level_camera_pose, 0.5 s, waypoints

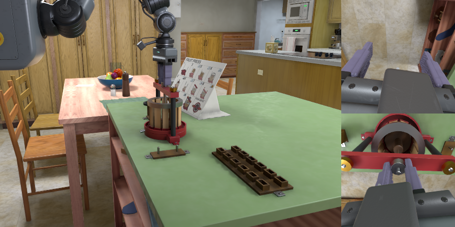R -22 177 1088, 0 100 0, 52 0 -86, 27. L -702 82 1336, 0 100 0, 99 0 16, 94. Base. Camera 380, 0 27 96, 100 0 0
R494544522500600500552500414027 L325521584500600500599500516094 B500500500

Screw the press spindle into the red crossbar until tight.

R494544522500600500568500427042
